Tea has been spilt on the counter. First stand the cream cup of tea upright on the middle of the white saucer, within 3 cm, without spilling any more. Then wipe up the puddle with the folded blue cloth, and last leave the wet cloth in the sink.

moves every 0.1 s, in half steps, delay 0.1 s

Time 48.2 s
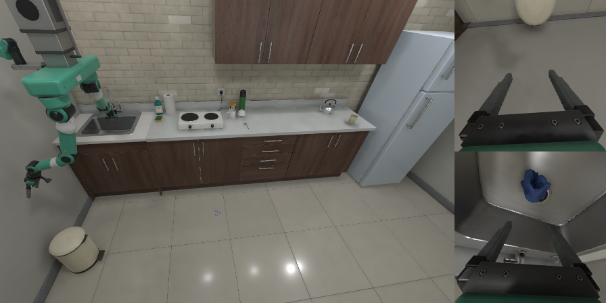C539 R206773703479588542410500456079e242689629 L172777469453588492516500401080e258703483

hold
hold
hold
hold
hold
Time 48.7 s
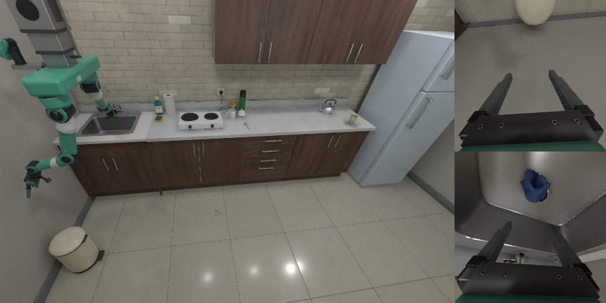C539 R206773703479588542410500456079e242689628 L172777469453588492516500401080e258703483

hold
hold
hold
hold
hold
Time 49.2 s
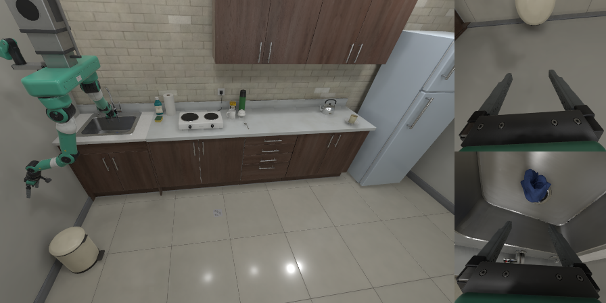C539 R206773703479588542410500456079e242689628 L172777469453588492516500401080e258703483

hold
hold
hold
hold
hold
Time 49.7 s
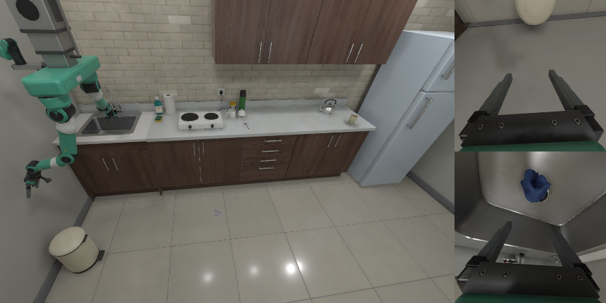C539 R206773703479588542410500456079e242689628 L172777469453588492516500401080e258703483

done
